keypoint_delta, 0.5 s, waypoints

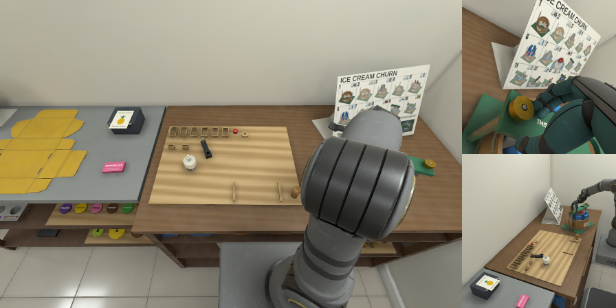R 375 497 415, 0 100 0, 64 0 77, 36, tips 13 17 104, 21 66 105, 6 64 105. Base. Head 0 52. Camera 1543, 0 79 62, 100 0 0

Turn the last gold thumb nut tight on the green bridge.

R466500527502501505497501498t499500500i499496500m500499500 B499500500 E499500
